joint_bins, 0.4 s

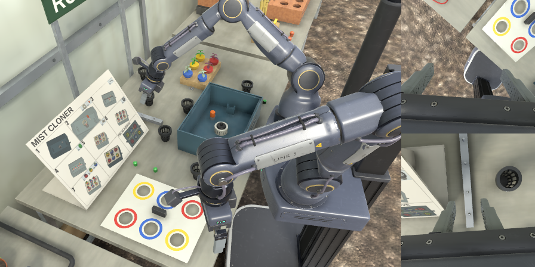R joints -2 53 -6 78 -36 33 39, 647 -240 124, 35 -9 -93, -26 -96 0, 40. L joints 4 -4 -19 106 -21 71 4, 320 401 325, 0 0 -100, 35 -94 0, 110. Torso joints 583. Base. Camera 312 792 1025, 7 -69 -72, -99 -13 3

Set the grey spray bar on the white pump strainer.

128 131 129 123 128 132 129 93 128 128 128 128 128 128 128 255 128 128 128 128
